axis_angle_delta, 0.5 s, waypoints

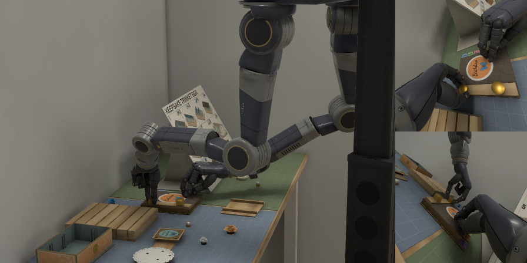R 459 40 26, 40 52 -75, 47 59 66, 0, tips 15 49 121, 25 52 126, 7 54 126, -10 41 61, -22 40 56. L 502 152 37, 0 1 -100, -74 67 1, 15, tips 19 -32 124, 24 -63 125, 5 -61 124, -10 -40 59, -21 -40 54. Base. Camera -708 1488 678, 60 -77 -24, -79 -61 -2

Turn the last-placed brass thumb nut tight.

right position: 0.0 -0.2 -0.9; rotation: -0.86 0.50 -0.13 1.1; thumb: 0.0 -0.2 0.1; index: -0.2 -0.7 -0.2; middle: -0.1 -0.8 -0.3; ring: 0.0 0.0 0.0; little: 0.0 0.0 0.0
left position: 0.2 0.0 0.1; rotation: -0.02 -0.02 -1.00 15.6; gripper: 0.0; thumb: -0.6 -2.5 -1.1; index: -0.3 1.5 -0.6; middle: 0.0 1.1 -0.5; ring: -0.1 -0.2 -0.3; little: 0.0 -0.2 -0.2
base: 0.0 0.0 0.0
